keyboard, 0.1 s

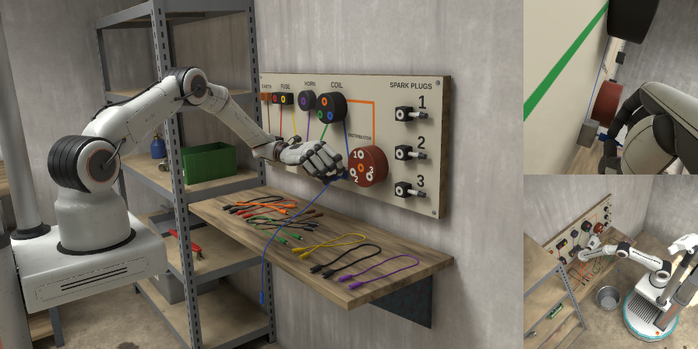R 209 404 1385, 63 70 -33, 35 -64 -68, 0, tips 24 53 154, 26 78 157, 9 64 89, -15 61 79, -31 59 72. Base. Camera 1315, -2 26 97, 100 7 0

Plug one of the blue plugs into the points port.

> d2 w1
